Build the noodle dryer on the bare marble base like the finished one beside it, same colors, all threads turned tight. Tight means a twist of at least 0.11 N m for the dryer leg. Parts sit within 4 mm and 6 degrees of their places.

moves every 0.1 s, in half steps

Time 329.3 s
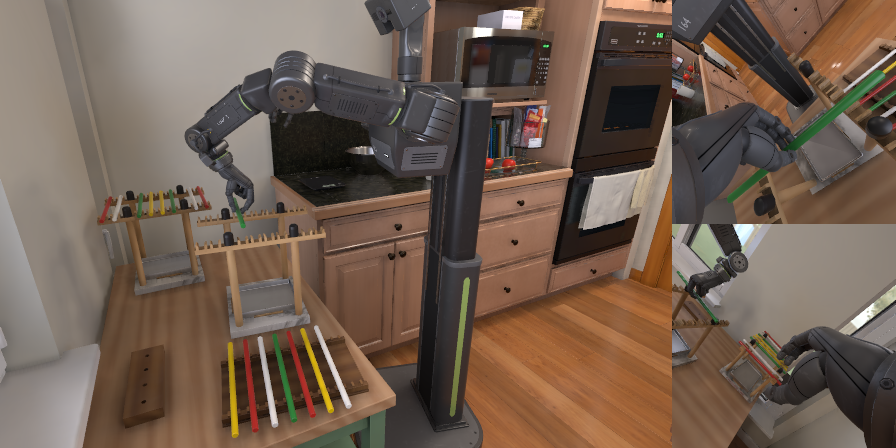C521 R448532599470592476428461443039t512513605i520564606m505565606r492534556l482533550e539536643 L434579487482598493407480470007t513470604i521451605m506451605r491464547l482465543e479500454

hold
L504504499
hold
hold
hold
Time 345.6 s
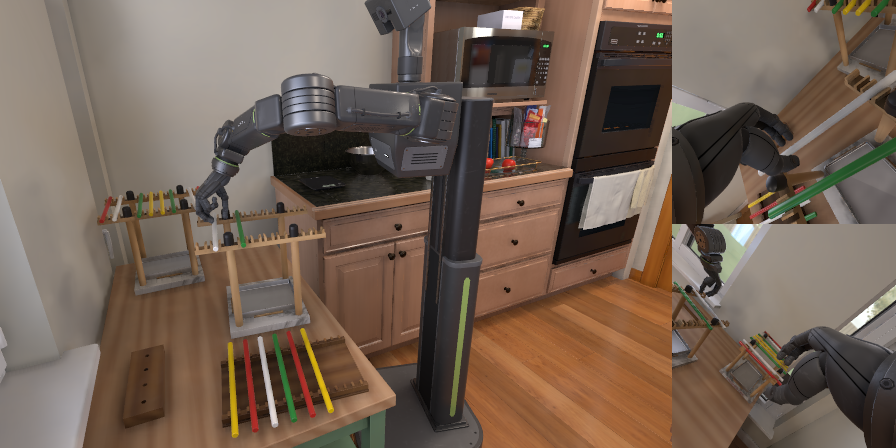C521 R448532598470592476428461443039t512513605i520564606m505565606r492534556l482533550e539537643 L426577471515599505593484534021t512478605i520444605m505444605r491466552l481467547e490510420

L598472380496502508500l501500501e604482388
L599482382496502508500r500500502l500500501e615494395
L602492385496502508500l500500501e626508401
L603516392496502508500l500500501e629522414
L606542402496502508500r500500501e629538427
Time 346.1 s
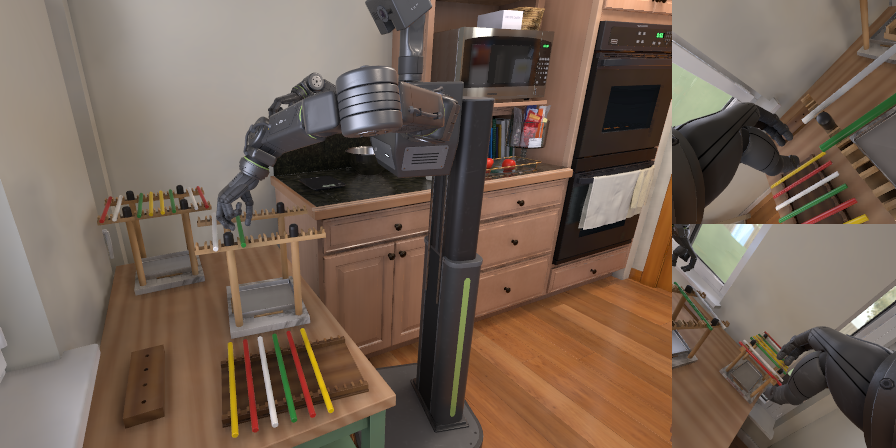C521 R448532598470592476428461443039t512513605i520564606m505565606r492534556l482533550e539536643 L446574446508600503594491533021t512478605i520444605m505444605r491465554l482466548e516509397

L603572418496502508500l501500501e618548444
L599594434496502508500
L594608447496504508500r500501501e597560473
L589614453495504510500l500501501e589560482
L584618457496502511500e582556488
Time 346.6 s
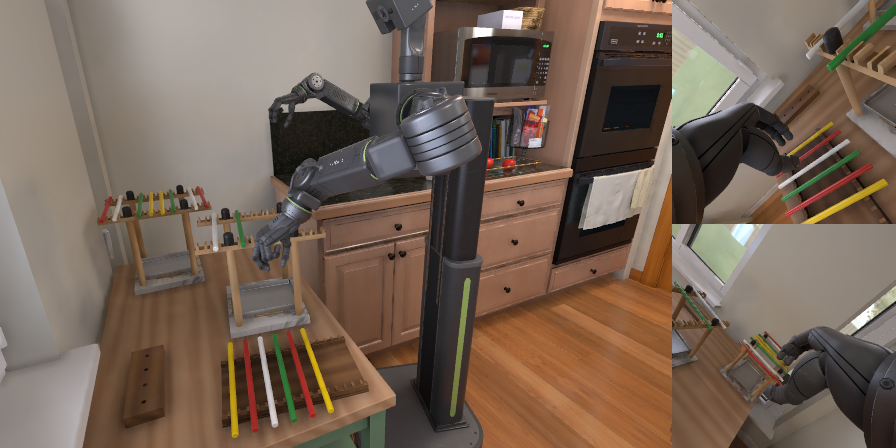C521 R448532598470592476428461443039t512513605i520564606m505565606r492534556l482533550e539537643 L467594431501600500595499531021t512478605i520444605m505444605r491466555l482467550e540521388

L581622460498502510500e561544495
L575628462496502508500e537540500
L568630466496502508500e518542503
L555628472498502507500e492544506
L543620479498502507500e477548509
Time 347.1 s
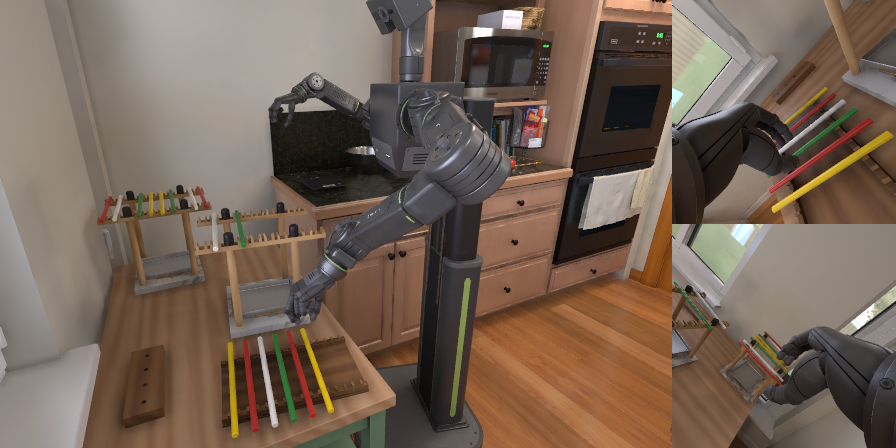C521 R448532598470592476428461443039t512513605i520564606m505565606r492534556l482533550e539536643 L482622423494600498595506530021t512478605i520444605m505444605r491466556l482467550e548531388

L527598488
L516574494
L507540499
hold
hold
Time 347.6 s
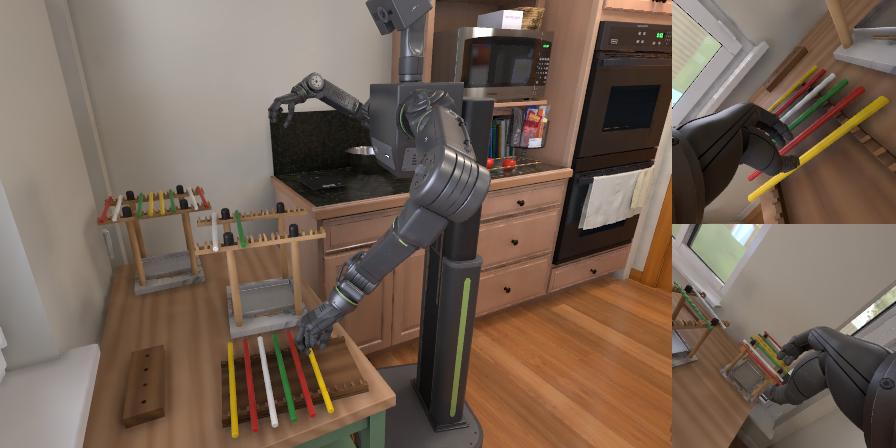C521 R448532598470592476428461443039t512513605i520564606m505565606r492534556l482533550e538536643 L486637421492600498595508529021t512478605i520444605m505444605r491466556l482467550e543538390

hold
hold
L499512498
L499526498
L500540500
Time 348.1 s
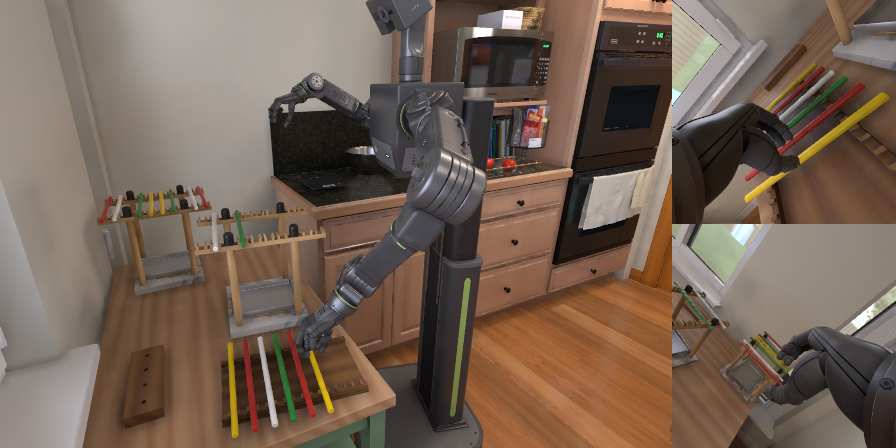C521 R448532598470592476428461443039t512513605i520564606m505565606r492534556l482533550e538536643 L485639421492600498595508529021t512478605i520444605m505444605r491466556l482467550e542539390

L500546500
L500544500
L500536500
L501522502
hold
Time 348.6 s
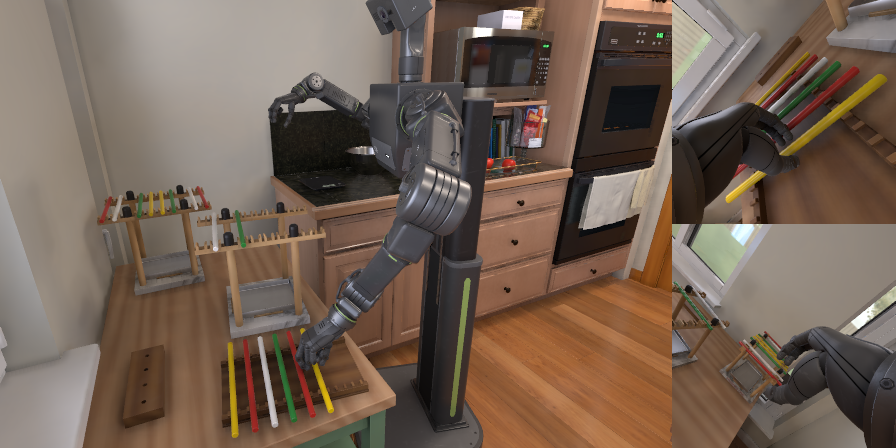C521 R448532598470592476428461443039t512513605i520564606m505565606r492534556l482533550e539537643 L485647421492600498595508529021t512478605i520444605m505444605r491466556l482467550e538545393

hold
hold
L502500499t500496500i500503500m500503500
L502502499t500493500i500506500m500505500
Lm500505500
Lt500494500i500506500m500505500
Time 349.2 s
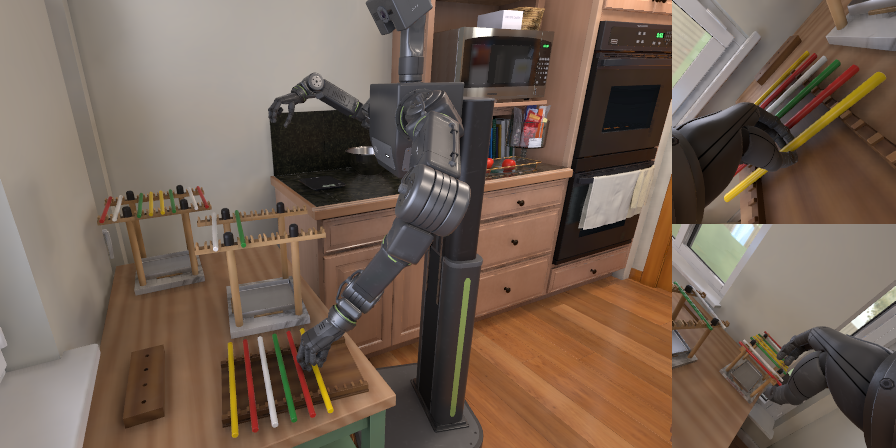C521 R448532598470592476428461443039t512513605i520564606m505565606r492534556l482533550e538536643 L485648421492600498595508529012t513472605i520449606m505448605r491466556l482467550e537545393

Lt500494500i500506500m500505500
Lt500499500i500501500m500505500
Lt501493497i499504498m500502498
L502496499t501486495i498506497m500504497r500500498l501499498
L502480499500502500500t502481493i498508497m500506496
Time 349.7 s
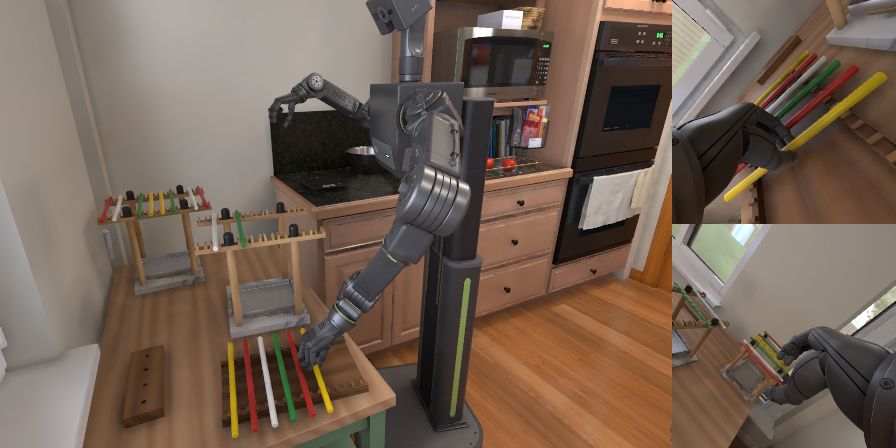C521 R448532598470592476428461443039t512513605i520564606m505565606r492534556l482533550e538536643 L485648421493600498595508529008t512471605i520451605m506450605r491466555l482467549e537545393

L500456500500506500500t502483494r500500497l501500498
L494424508502524499500l500500498
L486398517502544496500r500500498
L474380525500564494500r500500498l500500498
L466374534499576493500
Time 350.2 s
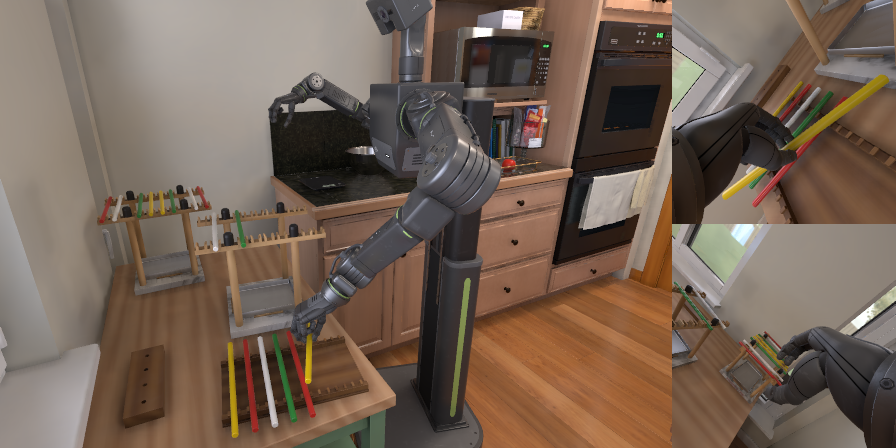C521 R448532598470592476428461443039t512513605i520564606m505565606r492534556l482533550e539537643 L482629424495600499600505502007t512470605i520451606m506450605r491467551l482467546e545534389

L463380537499580493500r500500498l501499498
L463392537500578494500
L466402534500574494500m499507497r500499498l500499498e499456496
L468410530500572494500e490466498
L468412530499572496500e480476501
